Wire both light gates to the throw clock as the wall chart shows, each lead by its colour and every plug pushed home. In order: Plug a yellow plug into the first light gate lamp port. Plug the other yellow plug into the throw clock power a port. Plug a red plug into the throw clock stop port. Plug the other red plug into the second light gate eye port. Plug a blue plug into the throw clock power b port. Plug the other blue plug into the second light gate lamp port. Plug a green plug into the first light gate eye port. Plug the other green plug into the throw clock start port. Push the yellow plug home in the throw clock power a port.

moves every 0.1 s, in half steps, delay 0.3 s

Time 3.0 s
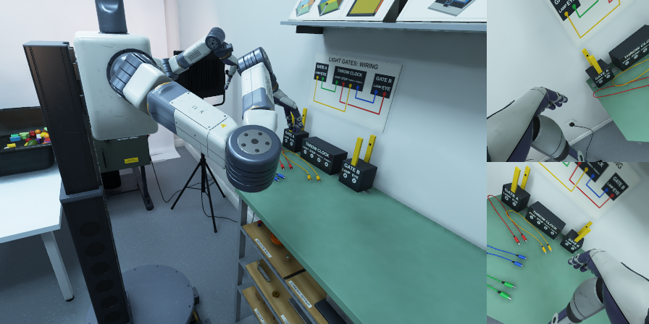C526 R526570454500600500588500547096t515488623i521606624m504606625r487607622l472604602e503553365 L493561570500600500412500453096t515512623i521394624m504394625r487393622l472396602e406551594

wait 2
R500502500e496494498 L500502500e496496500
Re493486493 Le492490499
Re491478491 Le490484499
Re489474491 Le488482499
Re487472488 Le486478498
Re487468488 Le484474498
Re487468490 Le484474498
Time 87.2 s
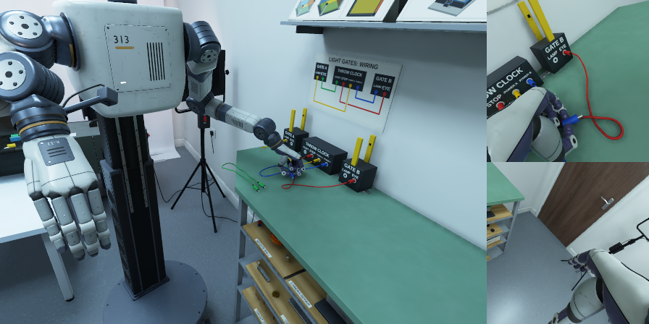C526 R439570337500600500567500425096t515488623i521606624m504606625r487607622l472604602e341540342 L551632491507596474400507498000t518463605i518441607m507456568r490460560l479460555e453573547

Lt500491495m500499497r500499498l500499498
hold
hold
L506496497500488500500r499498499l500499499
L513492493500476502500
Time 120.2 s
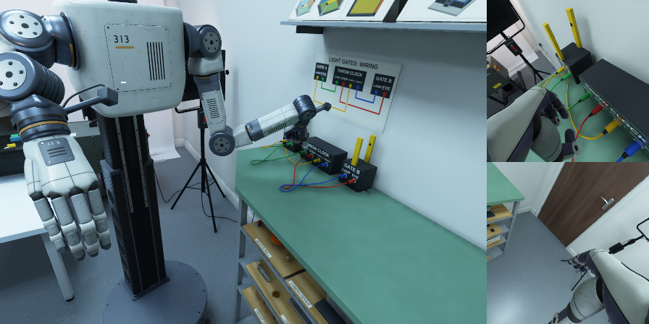C526 R439570337500600500567500425096t515488623i521606624m504606625r487607622l472604602e341540342 L565612517526597501531492405009t517471606i518439607m506457574r490460566l479461559e483595490

L516522500
L506520501
L504520502
L504522502
L504522502
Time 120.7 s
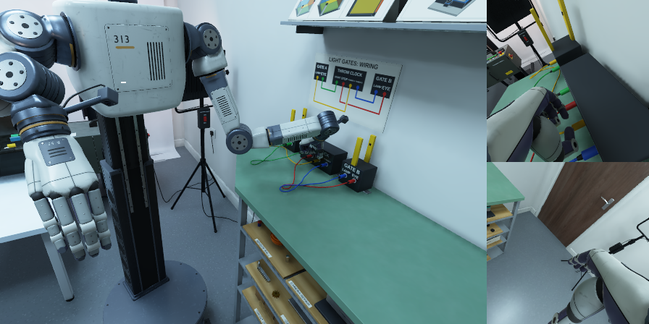C526 R439570337500600500567500425096t515488623i521606624m504606625r487607622l472604602e341540342 L578621516524597509547496412006t517468606i518438608m506457574r490460566l479461560e496591484

L504522502
L504518502t500495500i500505500
L502512500
L502504500i501505500
L500502500t500503500i500501500
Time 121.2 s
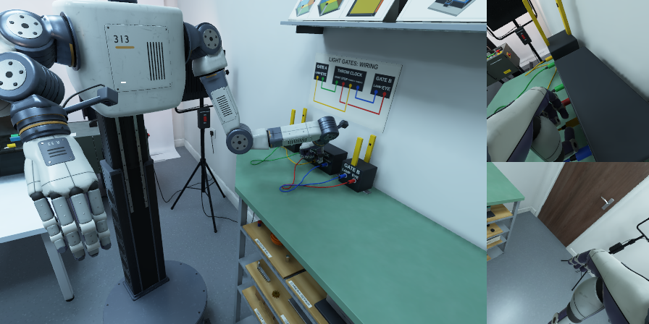C526 R439570337500600500567500425096t515488623i521606624m504606625r487607622l472604602e341540342 L579627516524597509547496412006t517468606i518437608m506457574r490460566l479461560e497591485

Lt501496497i502507496m500500499r500500498l500500499
Lt502488492i503513491m500500497r500500497l501500497
Lt502482489i503517488r500500497
Lt502484490m500500497r500500497l501499497
Lt501483490i500518488m500500497r500500497
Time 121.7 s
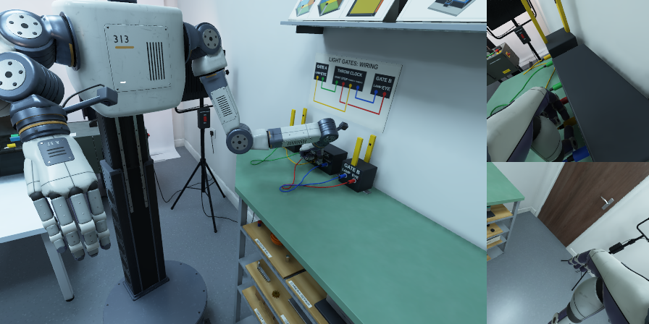C526 R439570337500600500567500425096t515488623i521606624m504606625r487607622l472604602e341540342 L579628517525597509547496412000t518465606i519442608m506457573r490460565l479461559e497591485

Lt503483490m500500497r500500497l500500498
Lm500500497r500500497l500500498
hold
Lm500500497r500499497l500499498
hold
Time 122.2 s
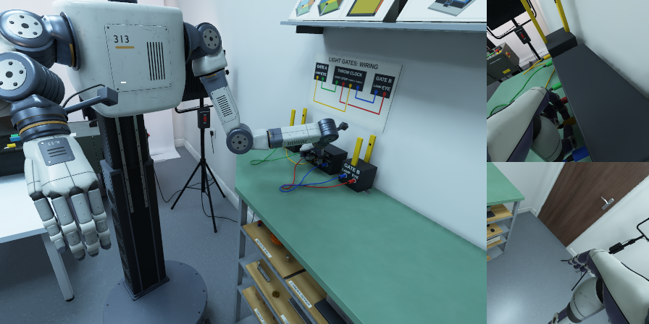C526 R439570337500600500567500425096t515488623i521606624m504606625r487607622l472604602e341540342 L579628517525597509547496412000t517464606i520442608m506457568r490460560l479460554e497591485

L504500500500498500500
L510500503m500499498r499499499l500499498
L515500506500496498500
L521500509500496498500
L523498511m500499499r500499499
L521500511500498500500
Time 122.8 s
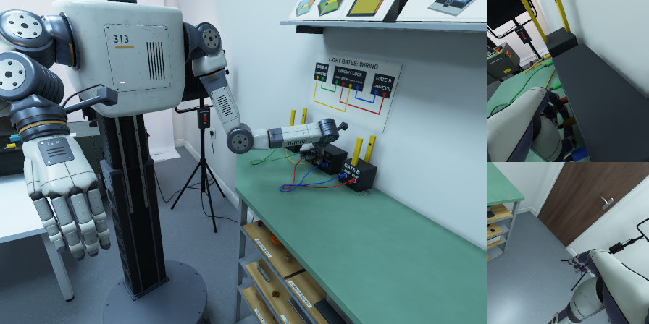C526 R439570337500600500567500425096t515488623i521606624m504606625r487607622l472604602e341540342 L579628517524597509548496412000t517464606i519442608m506456564r490459557l479459552e497590484

hold
hold
L509500505
L502502500t504488493i502514492r500499500
L500502500t501496498i500505498
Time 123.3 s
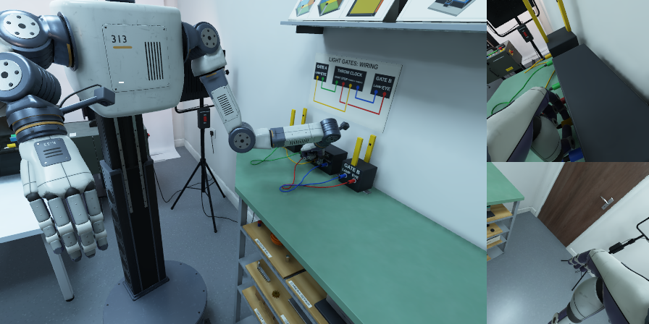C526 R438570336500600500567500425096t515488623i521606624m504606625r487607622l472604602e341540342 L580628517524597509550496413000t515463605i519442608m506455563r490458556l478459551e499589484

Lt499501500i500499500r500501500
Lt499503501i500497500r500501500
hold
hold
L500500500t500501500
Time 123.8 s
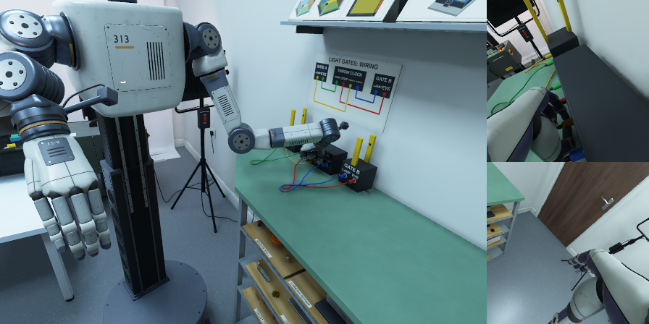C526 R439570337500600500567500425096t515488623i521606624m504606625r487607622l472604602e341540342 L580628517525596509550496413002t515465605i519441608m506455563r490458556l478459551e498590484

L496484498
L489466493500502500500t500507500i499494500m500501502r500500501l500501501
L475452487500508500500t500517501i498484500m500501505r500502503l501503503
L460448479500518500500t499515502m500500506r500501506l500502505e459516509
L441440471500530500500t501509501m500500506e436524517
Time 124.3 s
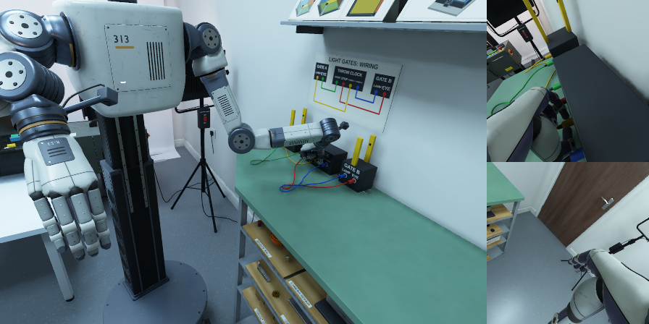C526 R439570337500600500567500425096t515488623i521606624m504606625r487607622l472604602e341540342 L580627517524597509550496413004t515466605i519439608m506455563r490458556l478459551e498590484

L426434463500540500500t501503500i499497500m500500506r500500503l500500502e421526521
L416430458500546502500m500501505r500500502l500499503e413524522
L413428455500548502500t501501500r500500502e417518524
L416430458500546502500r500500502e426512526
L426438461500542500500r500500502l501500501e438508517
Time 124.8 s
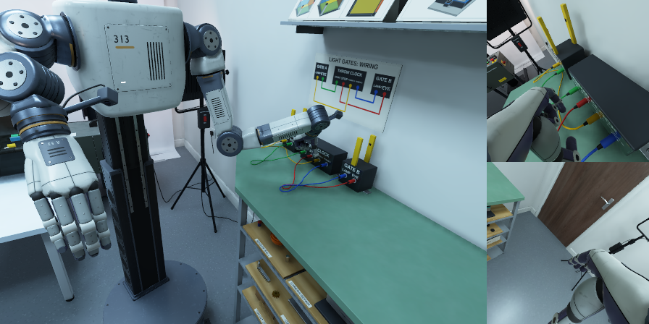C526 R439570337500600500567500425096t515488623i521606624m504606625r487607622l472604602e341540342 L569614511526596505533496406028t515482607i517424608m506456571r490459562l478461556e486594486

L443450469500534500500r500500502e453504503
L458466477500524500500l501500501e467502492
L479482487500512502500l500501501e483502490
hold
hold
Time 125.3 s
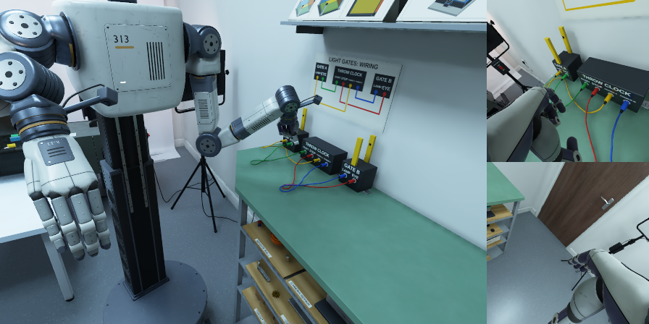C526 R439570337500600500567500425096t515488623i521606624m504606625r487607622l472604602e341540342 L549597500526596495496496400029t516483607i516423608m506457574r490460566l479460559e468597490

L500502502500500500500
L500500500
hold
hold
hold
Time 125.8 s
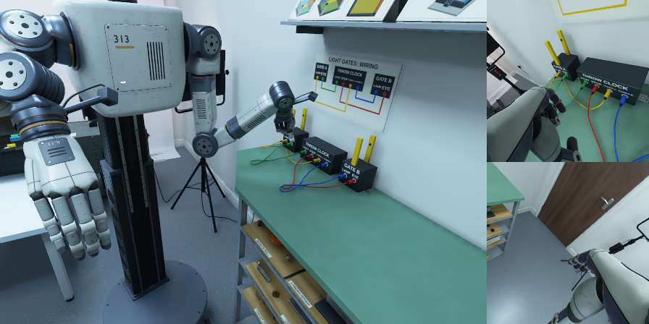C526 R439570337500600500567500425096t515488623i521606624m504606625r487607622l472604602e341539342 L547595499525597494492496400029t516483607i516423608m506457574r490460566l478461560e467597489

hold
hold
hold
hold
hold
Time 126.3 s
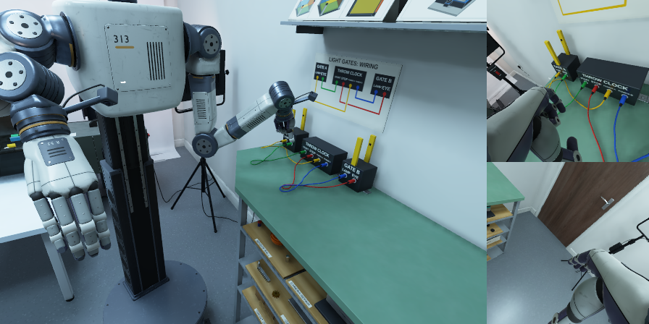C526 R439570337500600500567500425096t515488623i521606624m504606625r487607622l472604602e341539342 L547595499525597494492496400029t516483607i516423608m506457574r490460566l478461560e467597489

hold
hold
hold
hold
hold
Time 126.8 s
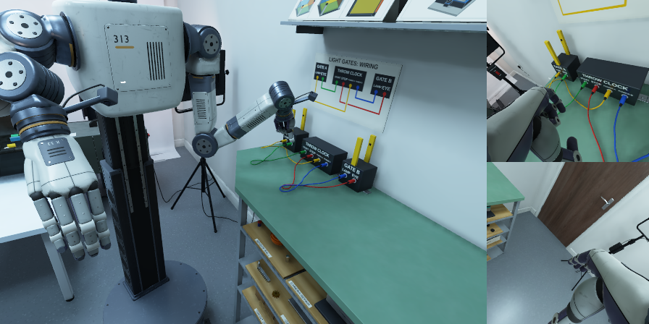C526 R439570337500600500567500425096t515488623i521606624m504606625r487607622l472604602e341539342 L547595499525597494492496400029t516483607i516423608m506457574r490460566l478461560e467597489

done
